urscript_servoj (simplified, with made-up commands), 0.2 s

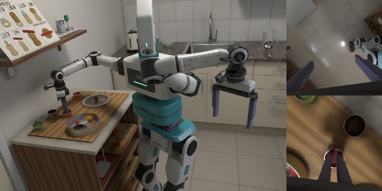R joints 89 92 -93 99 89 -86 38, 355 -535 46, 0 0 -100, -52 -86 0, 14. L joints 120 2 61 117 50 98 51, 138 507 288, 0 0 -100, 0 -100 0, 128. Torso joints 374. Base. Camera 909 885 811, -59 -68 -44, -72 69 -9
right: servoj([1.5481, 1.6142, -1.6211, 1.7344, 1.5608, -1.5013, 0.6642])
right: rq_move(228)
left: servoj([2.0965, 0.0296, 1.0637, 2.0342, 0.8799, 1.7113, 0.8885])
left: rq_move(0)
set_torso([0.374])
set_base([0.000, 0.000, 0.0000])

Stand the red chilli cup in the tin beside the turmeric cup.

right: rq_move(201)
set_base([0.000, 0.000, 0.0001])
